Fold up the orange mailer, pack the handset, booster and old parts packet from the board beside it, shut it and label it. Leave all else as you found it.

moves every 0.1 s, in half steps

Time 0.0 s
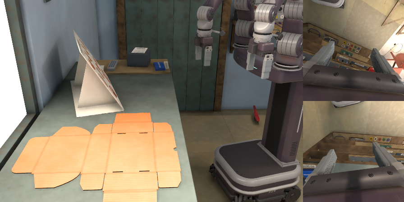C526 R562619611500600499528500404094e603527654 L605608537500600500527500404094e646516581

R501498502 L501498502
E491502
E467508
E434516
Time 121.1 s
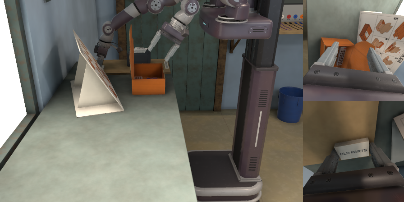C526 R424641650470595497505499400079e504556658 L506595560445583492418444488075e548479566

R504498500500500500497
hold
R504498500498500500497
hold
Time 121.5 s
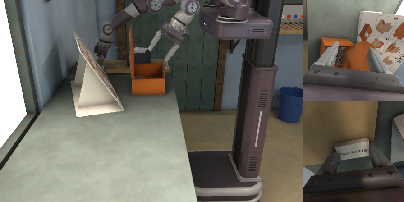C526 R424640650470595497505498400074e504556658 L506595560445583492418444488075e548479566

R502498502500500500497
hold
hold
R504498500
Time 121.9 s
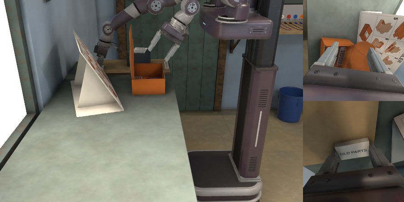C526 R424640650470595497505499400074e504557658 L506595560445583492418444488075e548479566

hold
hold
R502450500
R502400500
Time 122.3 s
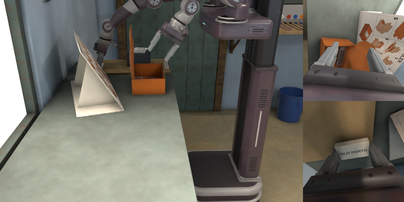C526 R423633650469595497505498400074e503550658 L505595560445583492418444488075e548479566

R502376500
R506380502
R518396507500504498500
R539422514500508498500
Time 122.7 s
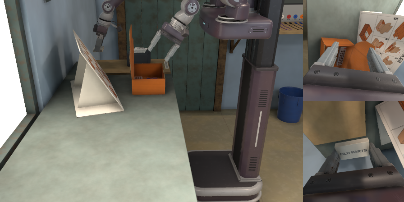C526 R427611651469595498503498400074e502522658 L506595559445583492418444488075e548479566

R571462524500514498500
R598494535500518498500
R612510538500520496500
R614514536502520496500
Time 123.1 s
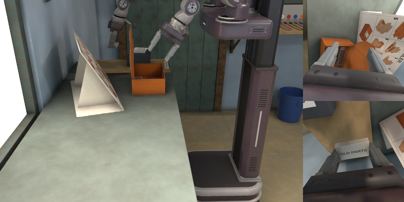C526 R447610658470595502489498401074e509504660 L506595560445583492418444488075e548479566

R614512528502520498500
R611506516500518498500e532462502
R610500506500514498500
R612498500500512498500
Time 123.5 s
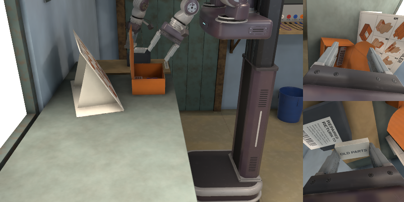C526 R471611662471596505477499403074e518496661 L505595560445583492418444488075e548479566

R618500498500512498500
R620500496502510498500e592494493 Le498500500
R601500477502504498500
R569500444500494498500
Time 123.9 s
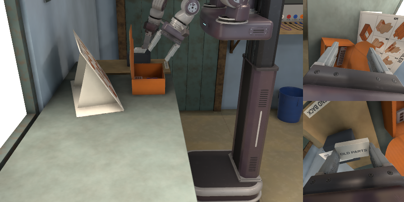C526 R494611658471596507473499404074e539495659 L506595560445583492418444488075e548479566

R542500414500484498500
R524500395500478498500
R516498383500474500500
R514498381500476500500
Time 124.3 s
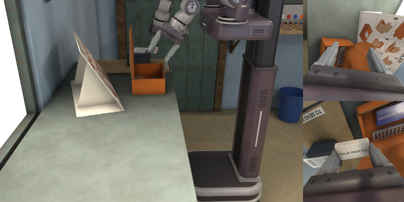C526 R499611634471596503489500401074e544495648 L506595559445583491418444488075e548479566

R512498381500478500500
R512502381498480500500
R504512382498484502500
R492526388498490502500
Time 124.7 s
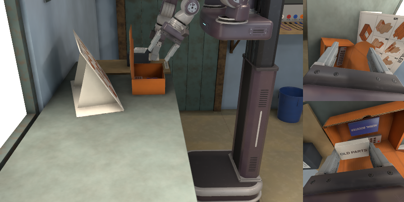C526 R500613612470595501501501400074e544498634 L506595559445583491418444488075e548479566

R488526417
R494514460
R499502490498498502500
R500496500
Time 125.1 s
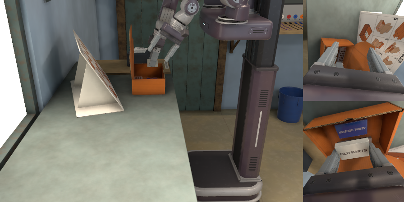C526 R499617600469595500503501400074e542503626 L506595559445583492418444488075e548479566

hold
R502516500498500500500
R502548500
R502568500500498500500
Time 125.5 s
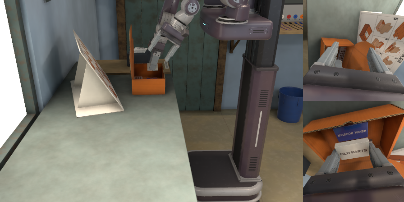C526 R499621600470595499503500400074e542507626 L506595559445583492418444488075e548479566

R502574502
R502564502
R504544502
R504526502
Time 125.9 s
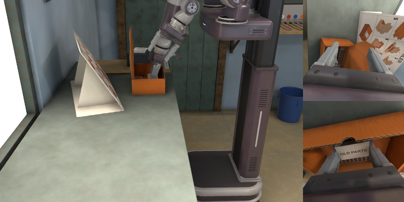C526 R499636600470595499504500400074e540520624 L506595559445583492418444488075e548479566

R502516502
R502510502500500500506
hold
hold
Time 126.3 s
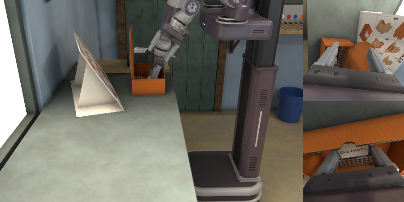C526 R499638600470595499504500400080e540523624 L506595559445583492418444488075e548479566

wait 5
R502500504
hold
hold
hold
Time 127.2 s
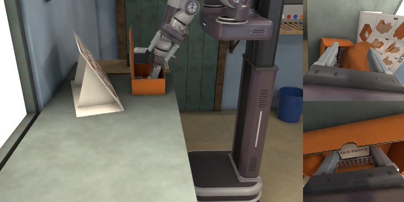C526 R499638600470595499504500400080e540523624 L506595559445583492418444488075e548479566

R514462501492502492500
R528426501483504485500
R532418502479504483500
R530424502481504483500
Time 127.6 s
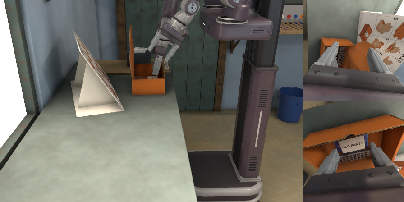C526 R503628600476597492502492400080e538508626 L506595559445583492418444488075e548479566

R520450501489502489500
R510482503496500494500
hold
hold
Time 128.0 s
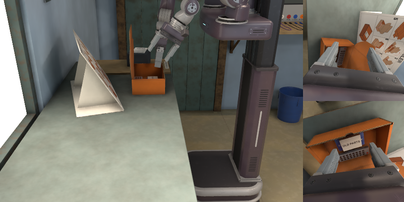C526 R506620601483597485500484401080e534499625 L506595559445583492418444488075e548479566

hold
hold
B497500500
B487501500
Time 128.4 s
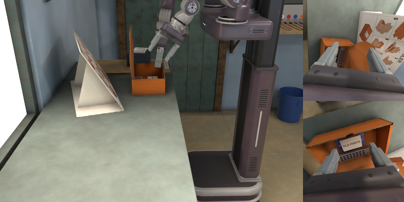C526 R506620601483597485500484401080e534499625 L506595559445583492418444488075e548479566

B471502499
B459503499
B454503499
B458503500
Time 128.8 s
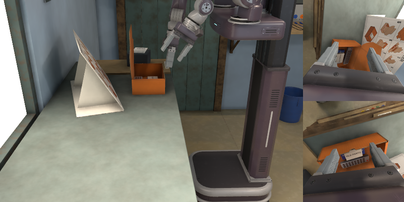C526 R523619600483597485500484401080e551499625 L523595559445583492418444488075e565479565

B470502500
B486501500
hold
hold
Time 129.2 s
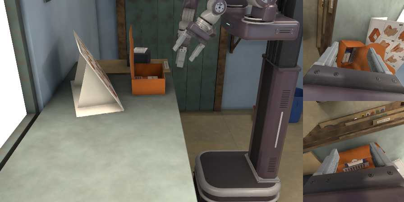C526 R531620600483597485500485401080e558499624 L531595558445583492418444488075e572479565

hold
hold
hold
hold
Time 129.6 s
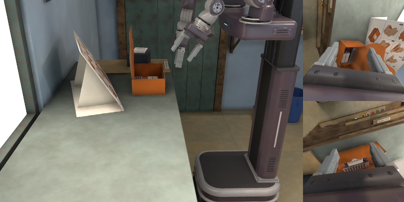C526 R530620600483597485500484401080e558499624 L530595558445583492418444488075e572479565

hold
hold
hold
R487494517499490510477 L482492503500502502500
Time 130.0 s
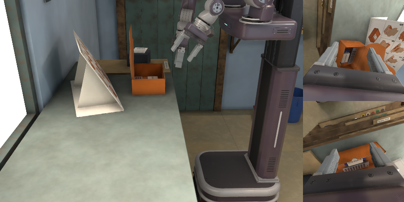C526 R530620600483597485500484401080e558499624 L530595558445583492418444488075e572479565

R472490532497482520500 L464486504
R466488540497478524500 L458482506498502502500
R466488540499478524500 L456482506498504502500
R476492529499484518500 L466488506500504502500
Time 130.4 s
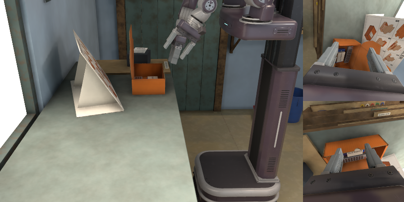C526 R522618607470593479518484403057e567503638 L521592559444582493418443490075e571478565

R491498515 L486494503
L498496500
R502498500
R502498500
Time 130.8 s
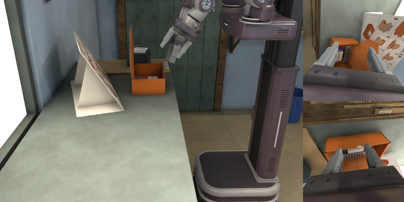C526 R521617609467592478521484404057e569505640 L518591559443582493419443490075e570478565

hold
Re492496494
Re500500500
R500498502500498502477e500500500 L500498500
R477492525503486518500 L470488502500502502500
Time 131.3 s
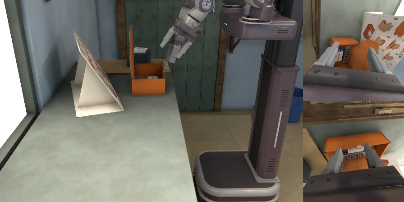C526 R521617609467592478522485404048e569505640 L518591559443582493419443490075e570478565

R443484559510468541465 L428476506500504504500
R426478578517460555500e437478512 L406468511498504506500e476502505
R422480580524466563487 L398466512498506506500
R413488591523484563500 L394472510500506504500
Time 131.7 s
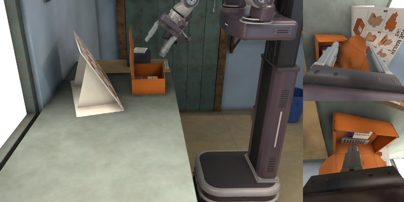C526 R507613621444578473548504412000e564504647 L500585561440580495420440494075e566478566

R446502567500506534500 L397478514500506504500
R478506535468530506500 L409478525500506504500
R499516518445546487500 L424484538502506502500
R506526508437550477500 L445490553504506502500
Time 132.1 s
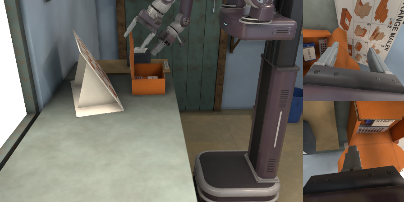C526 R499615631432568472530491405000e559510653 L478582566439579498421439497075e557482568

R506532502443546475500 L468498566506506502500
R502538496461530482500 L484502577508508502500
R497542490482514493500 L495500582510508501500
R500532492 L501500562508506500500
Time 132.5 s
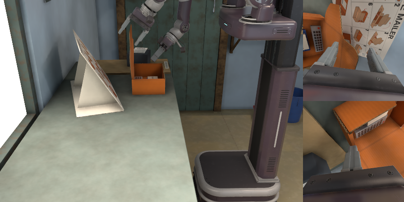C526 R499624631434568467504460409000e554518653 L473582582439579506421439497075e555484574

R502512496 L504500528504502500500
hold
hold
hold
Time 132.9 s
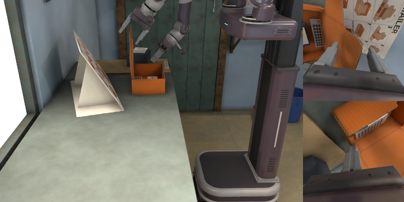C526 R498624630433567467504459409000e554519653 L473582585439579508421439497075e554485575

hold
L500506502500500502475
L498512502498500504460
L504516500499502510462
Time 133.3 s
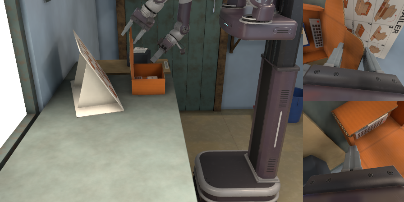C526 R498624630433567467504459409000e554519653 L473583586438578507422438497037e553486576

L516516499501502514476
R504512498502500496500 L526526499501502520500
L524524499502502528494
L524522499502504538500
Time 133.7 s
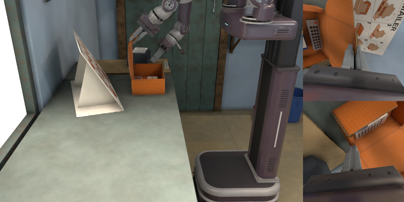C526 R498624630433567467503458409000e554519653 L478587586426567509432426498007e554489576

L520516499503504548500
L520518499503504554500
L516516497501504556497
L514514497499504558500
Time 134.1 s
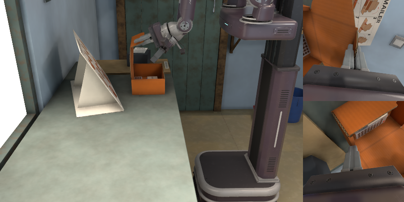C526 R498624630433567467503458409000e554519653 L481589586406532511467405499007e551504577

L512514497499504558500
L510512497499502558500
L508510498499502556500
L504508498499502558500
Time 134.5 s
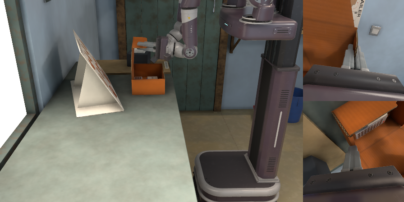C526 R498624630434567467503458409000e554519653 L483591586401488512513401501006e546531578

L502506498499500554500
L504502498500500532500e518570495
L504498498501500510500
L502496498
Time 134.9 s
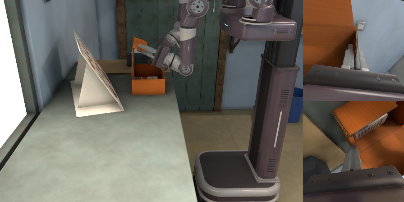C526 R498624630434567467503458409000e554519653 L484593586408463512537407502006e548547577

hold
L496494498502500496506
L490486499502502468500
L486478499503502438500
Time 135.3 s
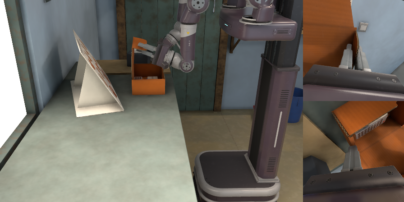C526 R498624630433567467503458409000e554519653 L483591586404473512527404501013e548540577

L486476501502500420522
L482474501503500410500
R505494510514486495513 L485476487503498414520
R505462524536462492500 L492482458502496428500
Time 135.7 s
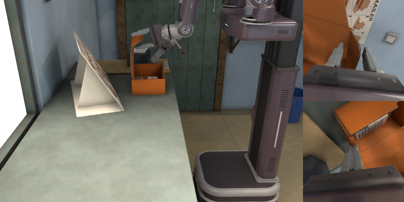C526 R499624631436569467506462408013e554518654 L479586584406533512466406499055e555502575

R498430532546444493514 L500488432503496442500
R496422536546438493500 L507494415505494452500
R490426537540440494513 L508500423506496456500
R484438535530446494500 L503504450506502458500
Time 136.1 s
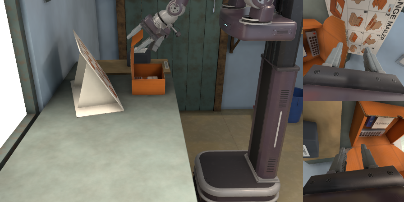C526 R498609638453582467545490411040e554499660 L480585568426566511433426495055e558488565

R482448533522450495511 L498508470508506460500
R481456527516454495500 L499508482508508464500
R481462519512458497500 L501506488508508469500
R483466515510460499500 L504504492510506471500
